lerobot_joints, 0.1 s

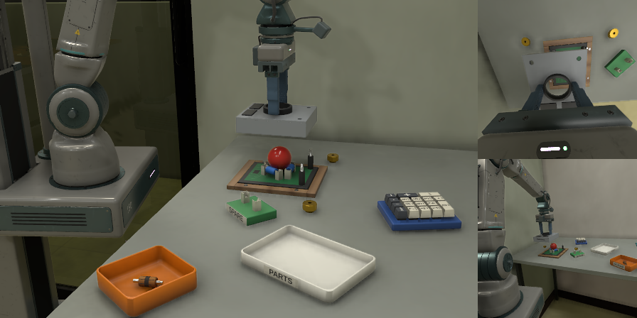R joints -10 10 -20 107 5 62 1, 488 -57 143, 1 1 -100, -22 -98 -1, 56. Torso joints 335. Camera 512 -1092 396, -9 94 -33, 100 9 -3
{"j1.pos": -9.7, "j2.pos": 10.4, "j3.pos": -19.9, "j4.pos": 107.4, "j5.pos": 4.7, "j6.pos": 62.5, "j7.pos": 0.6, "grip.pos": 51, "t1.pos": 335.4}

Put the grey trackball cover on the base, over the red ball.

{"j1.pos": -6.5, "j2.pos": 12.9, "j3.pos": -21.0, "j4.pos": 108.3, "j5.pos": 5.5, "j6.pos": 59.3, "j7.pos": -4.6, "grip.pos": 46, "t1.pos": 335.4}
